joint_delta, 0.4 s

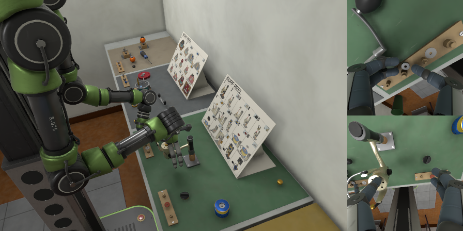R joints -16 -16 111 38 -81 106, 368 -74 949, 2 0 -100, -4 -100 0, 107, tips 0 -61 146, 12 63 147, -12 63 147. L joints 8 -12 81 23 -101 35, 300 208 793, 0 0 -100, -70 -71 0, 23, tips 0 21 130, 12 -19 131, -12 -19 131. Torso joints 810. Base. Camera 217 -796 1725, 18 76 -62, 94 -31 -10

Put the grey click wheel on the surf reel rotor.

R505505494504492495502t500498499i500500500 L500501498500500500499t500500500i500500500m500500500 B500500500
